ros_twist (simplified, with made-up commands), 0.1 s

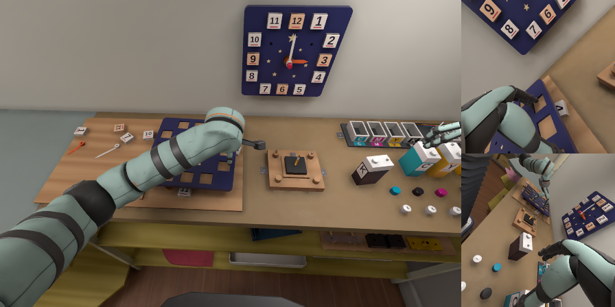R 473 -474 155, 0 0 -100, 41 91 0, 81, tips 13 -10 103, 18 89 104, 3 90 105. L 539 32 63, 2 0 -100, -99 -12 -2, 81, tips 14 10 103, 18 -88 105, 3 -90 105. Base. Head 3 44. Camera 151 1 540, 61 4 -79, 5 -100 -1

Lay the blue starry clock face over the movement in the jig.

right_twist: {linear: {x: 0.000, y: 0.000, z: 0.000}, angular: {x: 0.00, y: 0.00, z: 0.00}}
right_gripper: {position: 0.081}
right_thumb: {thumb_x: 0.000, thumb_y: 0.000, thumb_z: 0.000}
right_index: {index_x: 0.000, index_y: 0.000, index_z: 0.000}
right_middle: {middle_x: 0.000, middle_y: 0.000, middle_z: 0.000}
left_twist: {linear: {x: -0.001, y: -0.006, z: 0.063}, angular: {x: 0.00, y: 0.00, z: 0.00}}
left_gripper: {position: 0.081}
left_thumb: {thumb_x: -0.013, thumb_y: 0.000, thumb_z: 0.010}
left_index: {index_x: 0.000, index_y: 0.000, index_z: 0.000}
left_middle: {middle_x: 0.000, middle_y: 0.000, middle_z: 0.000}
cmd_vel: {linear: {x: 0.000, y: 0.000}, angular: {z: 0.00}}
head: {pan: 0.00, tilt: 0.00}
